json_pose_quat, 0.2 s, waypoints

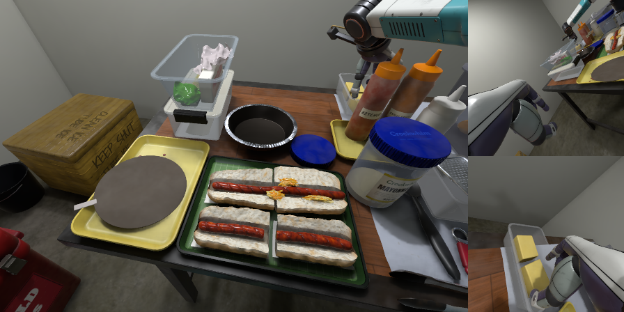R 778 -254 845, -6 -9 -99, 64 -77 4, 38, tips 15 8 122, 15 87 123, 6 37 87, -9 32 78, -19 33 71. L 398 538 922, 29 -20 -93, -77 52 -36, 10, tips 15 -27 122, 15 -68 123, 6 -36 87, -9 -31 78, -19 -32 70. Camera 177 16 1128, 69 13 -71, 18 -98 0
{"right": {"position": [0.778, -0.254, 0.845], "rotation": [0.034, 0.940, 0.337, -0.043], "gripper": 0.038, "thumb": [0.015, 0.008, 0.122], "index": [0.015, 0.087, 0.123], "middle": [0.006, 0.037, 0.087], "ring": [-0.009, 0.032, 0.078], "little": [-0.019, 0.033, 0.071]}, "left": {"position": [0.398, 0.538, 0.922], "rotation": [0.085, -0.461, 0.869, -0.160], "gripper": 0.010, "thumb": [0.015, -0.027, 0.122], "index": [0.015, -0.068, 0.123], "middle": [0.006, -0.036, 0.087], "ring": [-0.009, -0.031, 0.078], "little": [-0.019, -0.032, 0.070]}}

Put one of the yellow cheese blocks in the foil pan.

{"right": {"position": [0.777, -0.255, 0.829], "rotation": [0.038, 0.941, 0.333, -0.044], "gripper": 0.039, "thumb": [0.015, 0.009, 0.122], "index": [0.014, 0.087, 0.123], "ring": [-0.009, 0.031, 0.078], "little": [-0.018, 0.032, 0.071]}, "left": {"position": [0.398, 0.537, 0.923], "index": [0.015, -0.067, 0.123], "middle": [0.006, -0.036, 0.086], "little": [-0.018, -0.032, 0.070]}}
